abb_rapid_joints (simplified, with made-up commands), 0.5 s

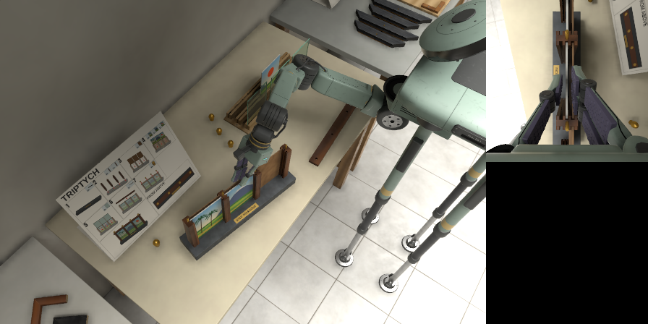R joints -19 107 -67 84 -89 91 31, 479 567 223, 11 43 -90, 97 -23 0, 13. Torso joints 606. Base. Camera 89 1081 1360, 31 -42 -85, -80 -59 0
MoveAbsJ [-19.5,106.8,-67.2,84.5,-88.6,91.2,30.8], v10, fine, tool0;
g_MoveTo 12.9;
Set_torso [606.2];
Set_base [0.0,0.0,0.0];

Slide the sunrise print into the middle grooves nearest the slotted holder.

MoveAbsJ [-15.6,108.8,-63.4,83.0,-85.2,94.2,26.0], v100, fine, tool0;
g_MoveTo 20.0;
Set_base [-0.1,0.1,0.0];
